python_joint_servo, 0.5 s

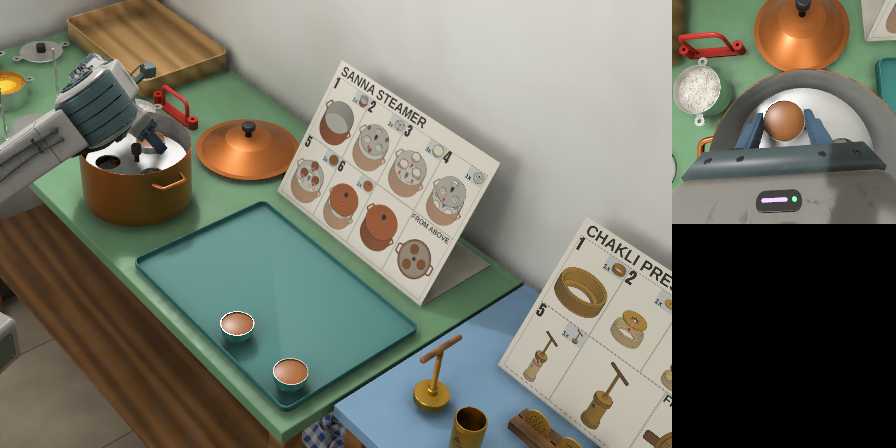R joints -136 -57 -112 106 -97 53 -96, 672 -15 100, 51 -14 -85, -28 -96 -1, 56. Torso joints 470. Camera -628 -1066 1271, 70 33 -64, 49 -87 8
arm.servo_j([-2.379, -1.001, -1.963, 1.849, -1.698, 0.929, -1.670])
arm.gripper.move(0.056)
torso.move(0.470)

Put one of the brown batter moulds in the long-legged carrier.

arm.servo_j([-2.378, -1.001, -1.963, 1.851, -1.702, 0.926, -1.665])
arm.gripper.move(0.069)
